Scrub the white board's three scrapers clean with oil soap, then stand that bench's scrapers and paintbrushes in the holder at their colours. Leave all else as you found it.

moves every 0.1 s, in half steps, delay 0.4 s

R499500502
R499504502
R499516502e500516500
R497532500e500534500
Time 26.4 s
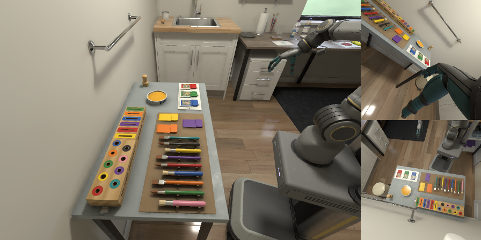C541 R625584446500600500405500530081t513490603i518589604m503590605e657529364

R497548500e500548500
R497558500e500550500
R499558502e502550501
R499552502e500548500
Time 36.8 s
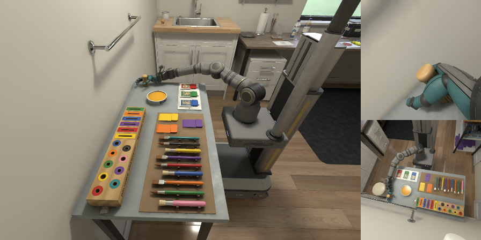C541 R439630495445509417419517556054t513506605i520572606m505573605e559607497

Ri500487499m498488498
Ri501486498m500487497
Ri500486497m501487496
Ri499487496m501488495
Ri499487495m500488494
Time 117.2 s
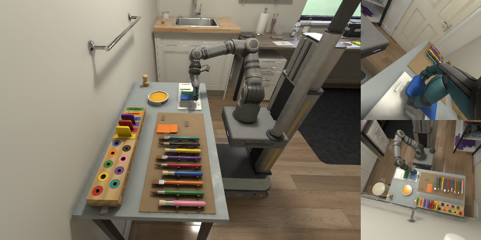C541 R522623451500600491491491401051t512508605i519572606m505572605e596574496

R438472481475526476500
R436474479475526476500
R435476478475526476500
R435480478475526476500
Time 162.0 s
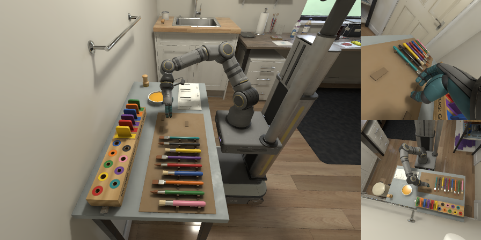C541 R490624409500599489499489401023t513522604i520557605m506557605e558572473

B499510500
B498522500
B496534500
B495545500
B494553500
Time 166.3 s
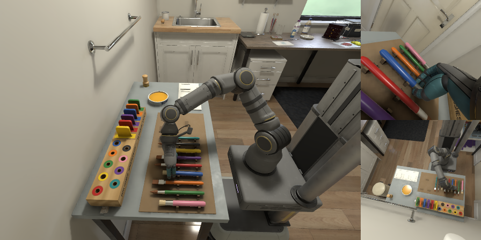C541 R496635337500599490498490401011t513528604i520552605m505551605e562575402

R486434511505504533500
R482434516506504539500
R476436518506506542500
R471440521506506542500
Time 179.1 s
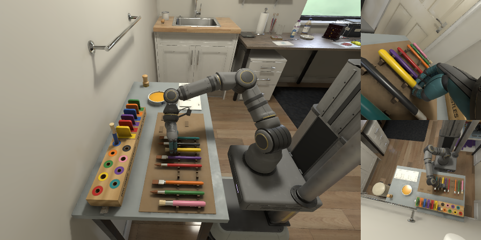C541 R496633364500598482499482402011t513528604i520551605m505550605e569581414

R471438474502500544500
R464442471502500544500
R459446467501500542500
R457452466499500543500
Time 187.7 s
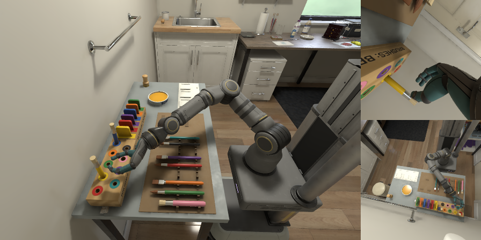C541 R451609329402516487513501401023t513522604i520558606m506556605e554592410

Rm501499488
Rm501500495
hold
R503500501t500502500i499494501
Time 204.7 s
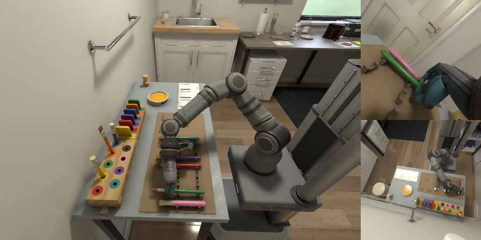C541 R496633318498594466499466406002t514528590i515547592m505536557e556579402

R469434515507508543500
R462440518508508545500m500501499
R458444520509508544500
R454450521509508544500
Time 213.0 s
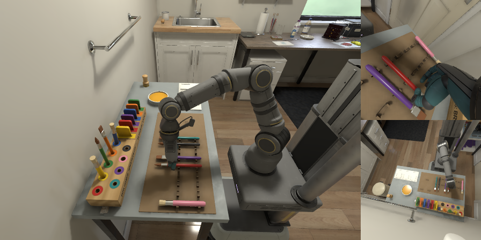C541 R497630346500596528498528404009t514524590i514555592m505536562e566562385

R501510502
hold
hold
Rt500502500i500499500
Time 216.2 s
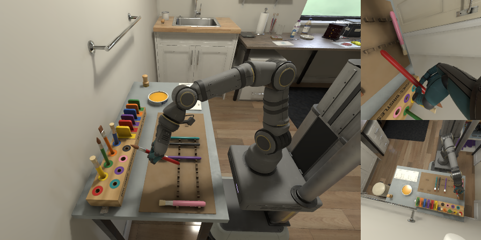C541 R476604334437576516493515401002t514528590i515547592m505538553e579556379

R435480466493496545500
R432482465493494545500
R432486468493494545500
R429488467493494545500
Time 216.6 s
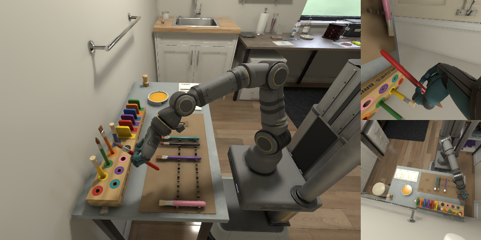C541 R464598327418556511493509401002t514528590i515547592m505538553e573558381

R428490470493494545500
R427494471495494544500
R431498478496494538500
R437502484497496528500
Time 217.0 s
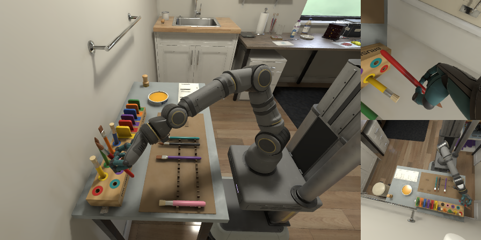C541 R451594321405530506495503400002t514528590i515547592m505538553e562565385

R457510492496498517500
R479520497
R494524499
R500522500
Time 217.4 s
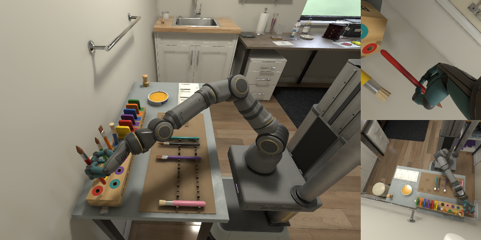C541 R439592316400509502498499400002t514528590i515547592m505538553e551574387

R501514502
R501506502
hold
hold
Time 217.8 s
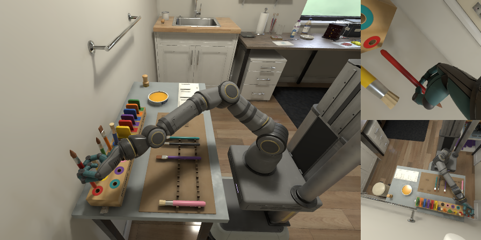C541 R435595315400503501498498400002t514528590i515547592m505538553e545582388

hold
R500506500
R498514501501500502500
R498522501
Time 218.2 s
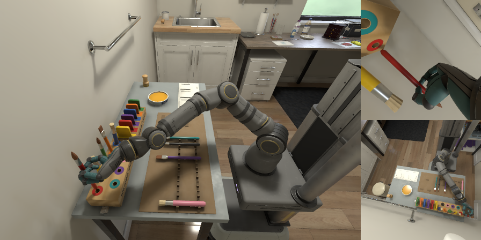C541 R435597315400504501499498400002t514528590i515547592m505538553e544583388

R501524502
R501518502
hold
hold
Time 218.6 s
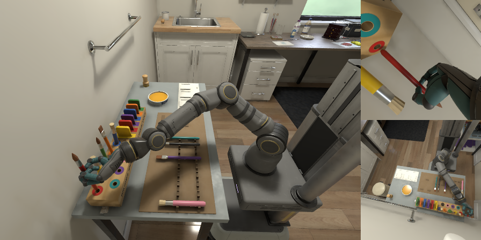C541 R435598315400503501499498400002t514528590i515547592m505538553e544583388

R500498500
hold
hold
hold
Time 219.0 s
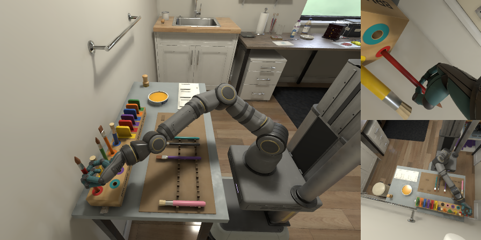C541 R435602315400503501499498400002t514528590i515547592m505538553e543585389

R500516500
R500536500
R500548500
R501546502
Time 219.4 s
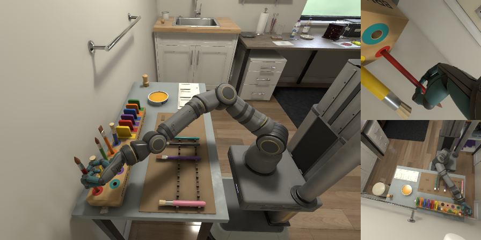C541 R435601315400503501499498400002t514528590i515547592m505538553e543585389

R501530502
R499514503499500498500
hold
hold
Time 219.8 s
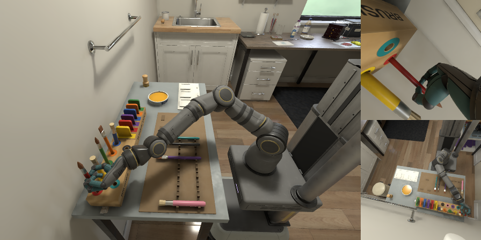C541 R435608315400503501499498400002t514528590i515547592m505538553e542587389

hold
R501498502t501503499i501496499
R504498502t500499500i500499500
R509498503i500501500
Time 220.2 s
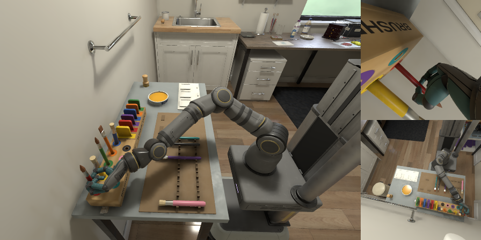C541 R435611315400503501499498400002t514528590i515547592m505538553e541590390

R518496505501500497500t500498500i500502499
R533494510i500503499
R546492516502502492500t500497500i500503499
R558490527503502479500i499505500m500499503
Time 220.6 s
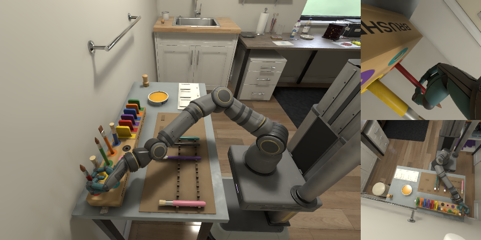C541 R436611316400503501499498400004t514527590i515548592m505538553e542589390

R563492538504504466500t500499500m500500505
R567494547506506458500m500500505
R564498551507506455500m500500505
R563498552506506453500m500500504
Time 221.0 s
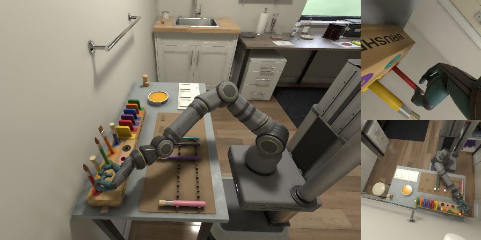C541 R443610318400509502498499400008t514524590i515552591m505537554e548581392

R559502555506506453500m500500503
R558502556506506453500m500500502
R557504558507506455500e556468487
R555504559507506455500
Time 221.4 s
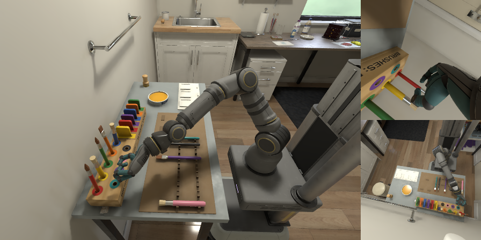C541 R456610328407536507495504400009t514524590i515554592m505537560e563567392

R553506559506506453500
R551506560506506453500
R549508561506506453500
R549510561507504455500
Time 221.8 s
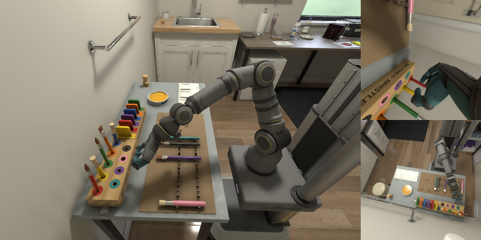C541 R467612338421560512492510401009t514524590i515555592m505537562e574561390

R547512562507506455500
R547516562506506453500
R546518563506506453500
R545522562506506453500
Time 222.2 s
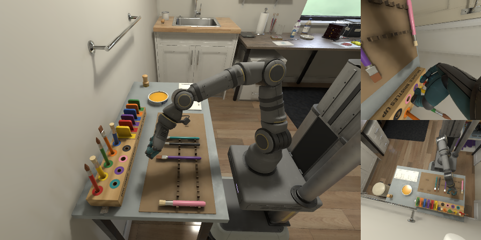C541 R477614350442580517493516402009t514524590i515555592m505537562e578559388

R544526560507506455500
R541534559507506455500
R538540554508504457500
R528544544506504465500
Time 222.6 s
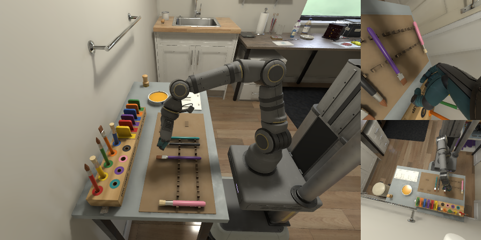C541 R487618361468592522494521402009t514524590i515555592m505537562e577560389

R519544529504502476500
R510532515501502487500
hold
R501502502
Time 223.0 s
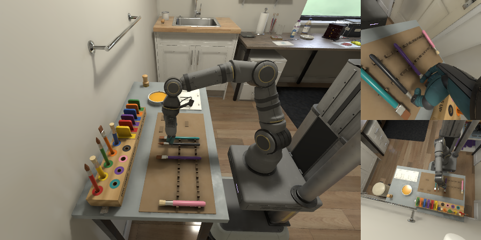C541 R494624371492596526498526404009t514524590i515555592m505537562e573562391

hold
hold
R503520501t500498500i500502500
R506540501502502499500
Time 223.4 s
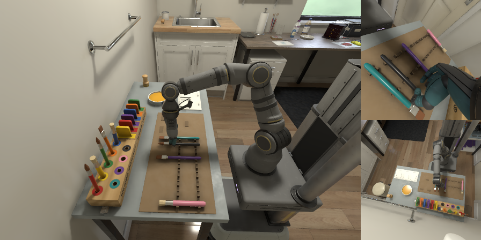C541 R496629373500596527499527404009t514524590i515555592m505537562e570564394

R506550501
R503542501
R500526500
hold
hold
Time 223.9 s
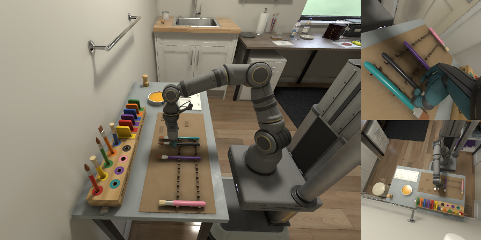C541 R497635373501596528498528404011t514523590i515556592m505537562e570565394

hold
Rt500502500i500497500
Rt500505500i500495500
hold
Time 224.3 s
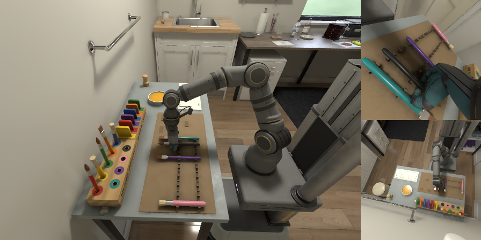C541 R497638373501596528498528404012t514522590i515556592m505537562e569565395

Ri500495500
Ri500495500
Rt500501500i500495500
Rt500502500i500499500
Rt500499500i500498499
Rt501501498i501496497m500500499
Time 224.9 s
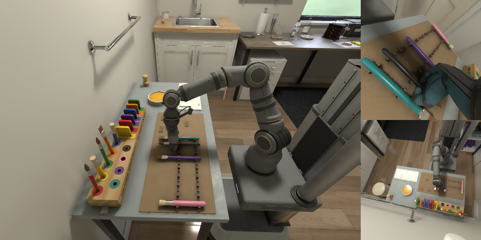C541 R497638373501596528498528404004t514527590i515551592m505537562e569565395

Rt501504497i502493496m500500497
R500496500
R498482501t500506498i501493497m500500497
R498464501m500500497
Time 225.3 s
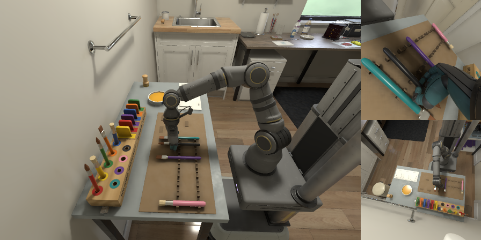C541 R497638373501596528498528404003t514527590i515549592m505537562e569565395

R496452500499498506500
R494446499498498511500t501506498m500500497
R491440497498498523500
R490438495497498533500m500500498
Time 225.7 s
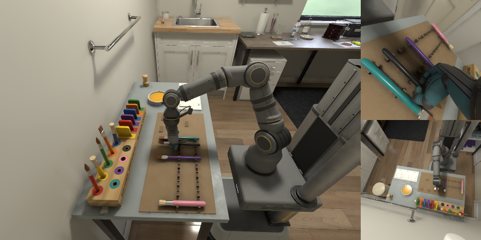C541 R497636373501596528498528404002t515528589i516547591m506537559e570565394

R486438493498498542500m500500498
R483440492498498544500e559474466
R476444489498498544500e551480472
R472446490497496543500m500501499e544486479
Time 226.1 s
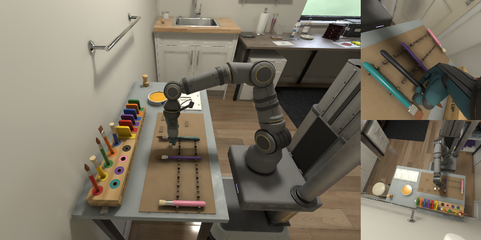C541 R496626373491596527496527404002t515528590i515547591m506537555e576561391

R466450488498496544500e537492490
R464452488496498545500e533498507
R460456486496498545500e526504521
R457458485496496545500e519508529
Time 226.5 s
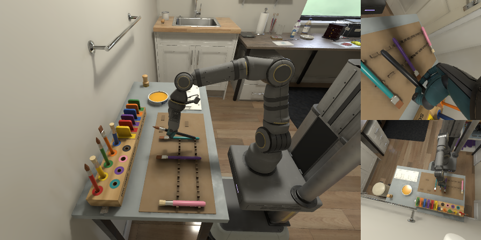C541 R491615371464590525490524403002t515528590i515547591m506537554e586556385

R454462484498496544500
R451466484498498544500
R449470483498498544500
R446474483496496545500
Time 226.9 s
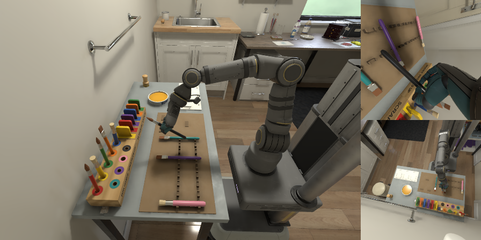C541 R483606368439576523486518403002t515528590i515547591m506538553e591556387

R444476484496496545500
R442480485496496545500
R441482486498498544500
R440486484498498544500
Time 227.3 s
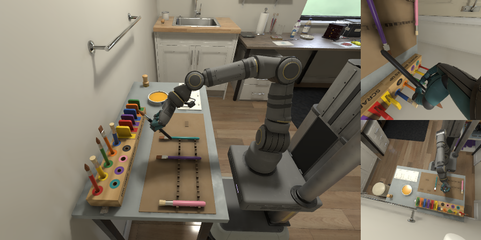C541 R474599365420556521484513402002t515528590i515547591m506538553e590559394

R438490485498498544500
R439494487497496543500
R441498490497498535500
R448504493497498525500
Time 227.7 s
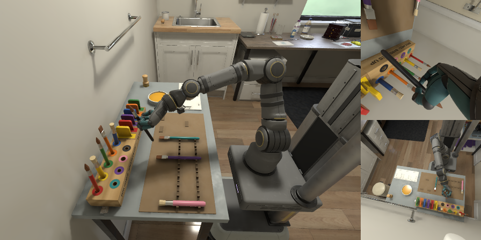C541 R462594362407531518483506402002t515528590i515547591m506538553e582568406

R465514497
R486520500
R498522501
R501520502
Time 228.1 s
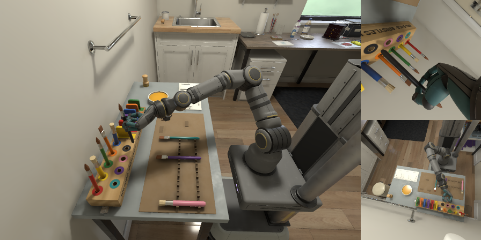C541 R451592359402507516484499401002t515528590i515547591m506538553e569583415

R500512500
hold
hold
R500500500
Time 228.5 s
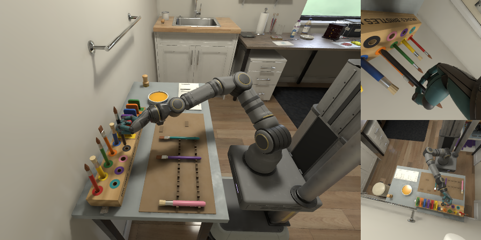C541 R448596359401504515484499401002t515528590i515547591m506538553e566587416

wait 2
R500506500502500499500
R498512501503500498500
R498520501
R500524500
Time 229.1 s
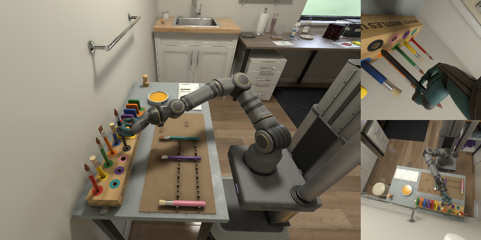C541 R448597359401504515484499401002t515528590i515547591m506538553e566588416

R500518500
hold
R500504500
hold
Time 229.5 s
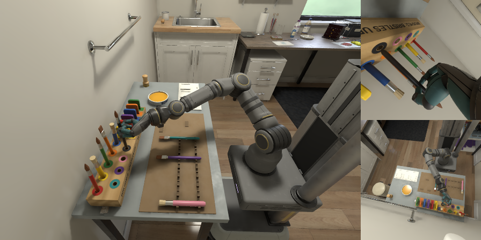C541 R448599359401504516484500401002t515528590i515547591m506538553e566588416

hold
R498490501
R497480499
R497480499
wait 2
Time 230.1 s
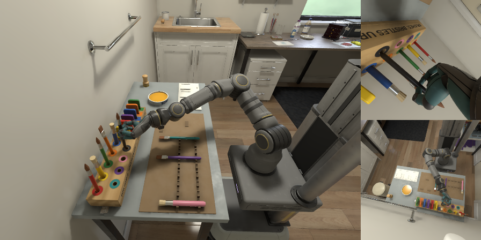C541 R448601359401505516484500401002t514528590i515547591m506538553e566589417

hold
R501500502497500488500
R501502502495500477500
R501506502496500479500
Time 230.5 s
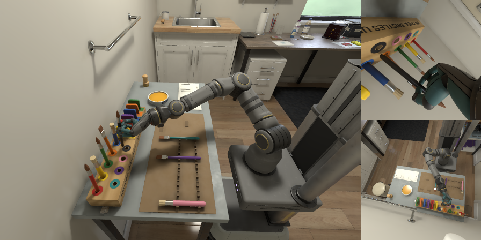C541 R448598359401505516484500401002t515528590i515547591m506538553e566587416

R500508500
R498516501
R500518500
R500514500
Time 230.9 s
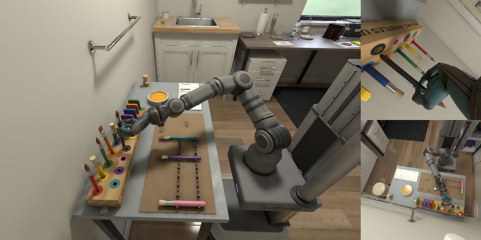C541 R448599359402513515485500401002t515528590i515547591m506538553e567582413

hold
hold
hold
R500518500
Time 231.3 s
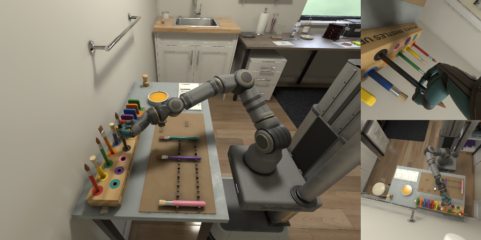C541 R448602359402516515485500401002t515528590i515547591m506538553e567583413

R500536500
R500548500
R500548500
R500532500
hold
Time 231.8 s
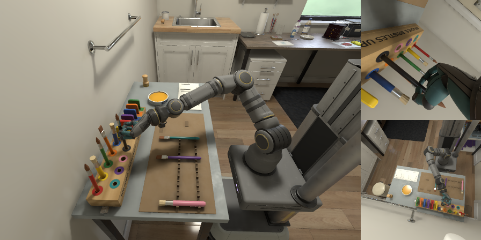C541 R448604359402516515485500401002t515528590i515547591m506538553e566585414

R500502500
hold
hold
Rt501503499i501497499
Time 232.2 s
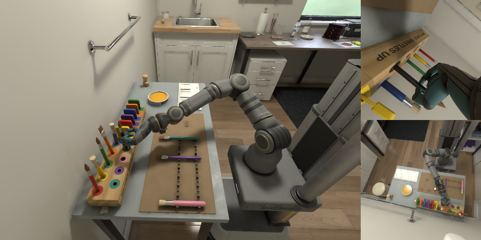C541 R448611359402516515484500401002t515528590i515547591m506538553e564589416

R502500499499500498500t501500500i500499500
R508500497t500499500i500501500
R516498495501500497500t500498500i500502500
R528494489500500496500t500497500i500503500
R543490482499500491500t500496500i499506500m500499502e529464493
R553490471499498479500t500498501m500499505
